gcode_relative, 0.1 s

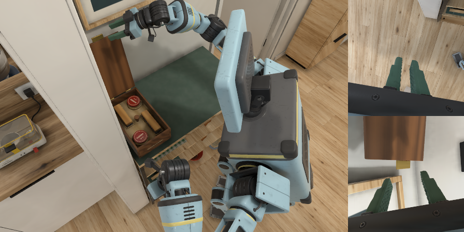R 717 -168 1291, 89 27 -38, -33 94 -11, 52. L 386 338 1040, 28 18 -94, -59 -75 -32, 16. Base. Camera 270 528 1918, 14 -51 -85, -96 -27 0

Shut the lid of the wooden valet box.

T1 G91 G1 X6.6 Y0.3 Z-3.0
